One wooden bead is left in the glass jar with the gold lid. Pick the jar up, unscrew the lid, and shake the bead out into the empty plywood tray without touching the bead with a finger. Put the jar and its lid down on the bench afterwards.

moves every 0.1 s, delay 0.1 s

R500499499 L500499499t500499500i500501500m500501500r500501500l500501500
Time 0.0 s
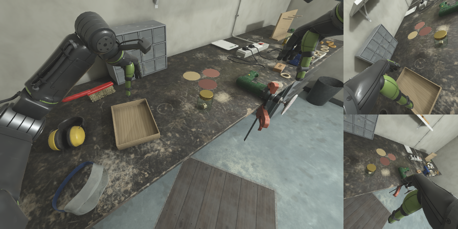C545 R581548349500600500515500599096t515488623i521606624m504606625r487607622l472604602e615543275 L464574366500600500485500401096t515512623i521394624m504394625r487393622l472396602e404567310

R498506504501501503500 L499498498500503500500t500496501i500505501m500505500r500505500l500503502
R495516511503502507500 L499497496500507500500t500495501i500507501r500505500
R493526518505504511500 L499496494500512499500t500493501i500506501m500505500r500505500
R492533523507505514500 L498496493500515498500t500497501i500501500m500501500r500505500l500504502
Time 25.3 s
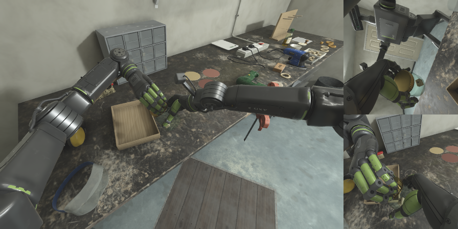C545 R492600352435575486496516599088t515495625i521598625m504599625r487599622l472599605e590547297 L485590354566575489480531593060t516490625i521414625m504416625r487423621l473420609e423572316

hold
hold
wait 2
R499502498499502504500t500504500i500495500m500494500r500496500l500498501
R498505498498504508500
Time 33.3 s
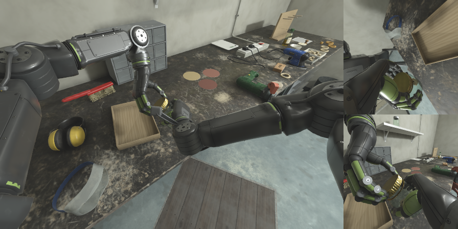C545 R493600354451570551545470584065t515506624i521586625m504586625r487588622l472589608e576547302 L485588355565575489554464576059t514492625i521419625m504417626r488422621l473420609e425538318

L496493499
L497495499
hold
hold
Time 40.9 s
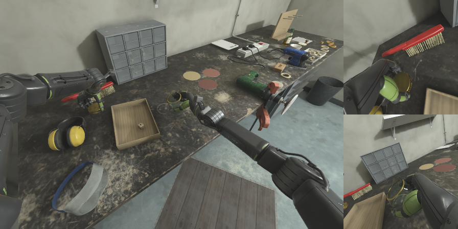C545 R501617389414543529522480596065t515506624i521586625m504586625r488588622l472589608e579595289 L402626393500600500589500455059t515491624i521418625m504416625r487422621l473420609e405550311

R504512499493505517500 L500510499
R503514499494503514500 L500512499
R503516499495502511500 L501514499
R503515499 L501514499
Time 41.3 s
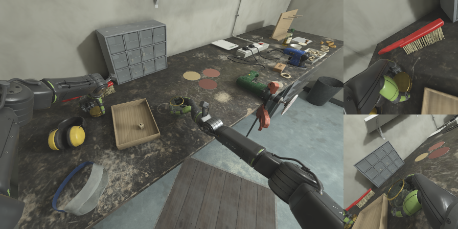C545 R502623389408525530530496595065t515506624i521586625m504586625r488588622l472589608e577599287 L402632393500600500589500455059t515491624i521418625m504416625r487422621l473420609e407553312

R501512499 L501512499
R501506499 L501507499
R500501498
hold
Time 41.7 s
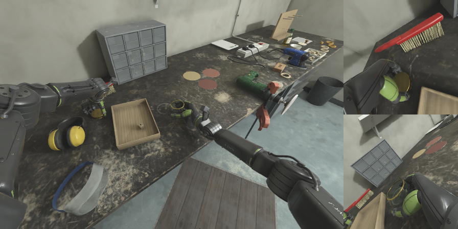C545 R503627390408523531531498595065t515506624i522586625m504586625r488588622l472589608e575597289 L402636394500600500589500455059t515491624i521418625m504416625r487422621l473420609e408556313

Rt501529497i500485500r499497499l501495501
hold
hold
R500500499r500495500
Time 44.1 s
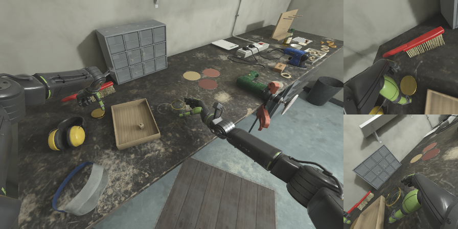C545 R515618386408523531531498595096t515489623i521605624m504605625r487606622l472604603e587597284 L402621393500600500589500455081t516500625i521406625m504402625r487406621l472404607e405550311

R523461490 L500461499t499502500i500499500m500503500
R518464493 L500467499
R512474495 L500477499
R505486496 L501488499
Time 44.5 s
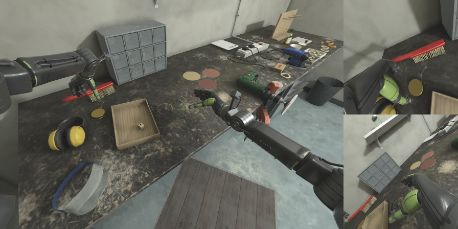C545 R524603383408523531531498595096t515489623i521605624m504605625r487606622l472604603e599592279 L402605393500600500589500455080t515501625i521406626m504405625r487406621l472404607e403542309

hold
hold
hold
R500499499
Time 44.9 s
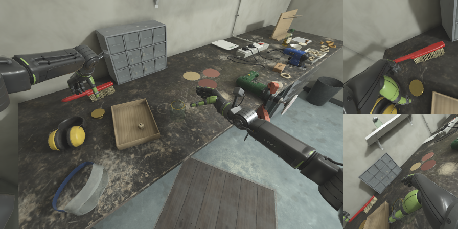C545 R525602382408523531531498595096t515489623i521605624m504605625r487606622l472604603e600590279 L402604393500600500589500455080t515501625i521406626m504405625r487406621l472404607e403541309

hold
hold
hold
hold
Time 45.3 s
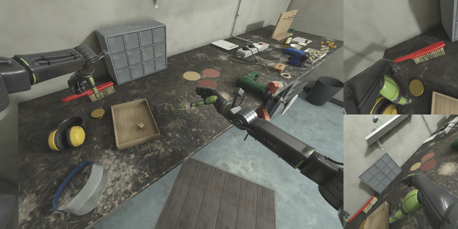C545 R525602382408523531531498595096t515489623i521605624m504605625r487606622l472604603e600590279 L402604393500600500589500455080t515501625i521406626m504405625r487406621l472404607e403541309

hold
hold
hold
hold
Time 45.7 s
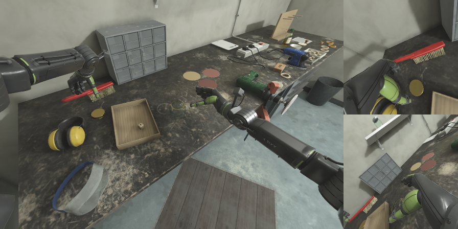C545 R525602382408523531531498595096t515489623i521605624m504605625r487606622l472604603e600590279 L402604393500600500589500455080t515501625i521406626m504405625r487406621l472404607e403541309

done
